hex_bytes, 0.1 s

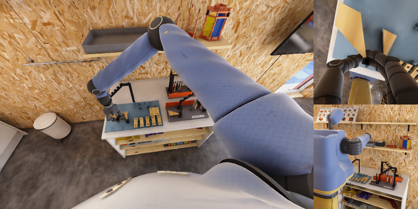R -317 770 457, 4 100 1, 90 -4 44, 6, tips 0 -16 176, 15 6 176, -15 19 178. Head -9 52. Camera 842, 0 79 62, 100 0 0

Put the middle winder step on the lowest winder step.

7AE8F3784800800800FFF800800800800800800800800800800800
